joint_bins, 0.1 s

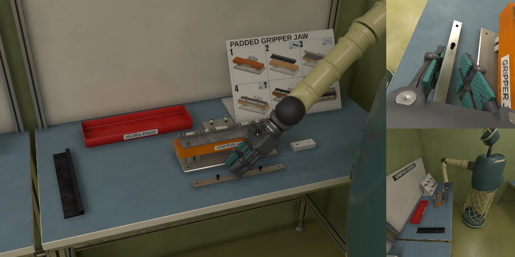R joints 104 67 37 128 24 15 52, 587 -222 49, 44 56 -70, 78 -62 0, 29. Torso joints 772. Camera 49 793 936, 47 -69 -55, -83 -56 -1

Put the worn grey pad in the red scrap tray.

146 128 117 133 143 128 119 149 127
